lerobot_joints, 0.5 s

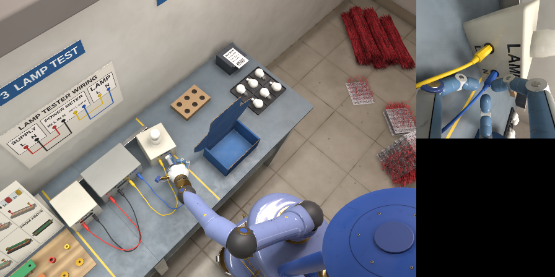R joints -87 61 -55 104 -39 13 148, 575 288 41, 81 -21 -55, 29 -68 67, 21, tips 0 -20 133, 15 9 132, -15 9 132. Torso joints 457. Base. Camera 67 539 1437, 33 -29 -90, -54 -84 7
{"j1.pos": -86.7, "j2.pos": 60.6, "j3.pos": -54.6, "j4.pos": 104.2, "j5.pos": -39.3, "j6.pos": 13.1, "j7.pos": 148.1, "grip.pos": 15, "thumb_x.pos": 0.0, "thumb_y.pos": -20.0, "thumb_z.pos": 133.3, "index_x.pos": 15.3, "index_y.pos": 8.8, "index_z.pos": 131.9, "middle_x.pos": -15.5, "middle_y.pos": 9.0, "middle_z.pos": 132.0, "t1.pos": 457.5, "forward.pos": 0.0, "left.pos": 0.0, "turn_left.pos": 0.0}

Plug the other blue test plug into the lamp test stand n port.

{"j1.pos": -87.9, "j2.pos": 60.5, "j3.pos": -55.0, "j4.pos": 105.2, "j5.pos": -39.1, "j6.pos": 13.1, "j7.pos": 148.4, "grip.pos": 19, "thumb_x.pos": 0.0, "thumb_y.pos": -21.0, "thumb_z.pos": 133.3, "index_x.pos": 18.9, "index_y.pos": 10.3, "index_z.pos": 133.0, "middle_x.pos": -18.5, "middle_y.pos": 11.0, "middle_z.pos": 133.0, "t1.pos": 457.4, "forward.pos": -0.2, "left.pos": 0.0, "turn_left.pos": 0.0}
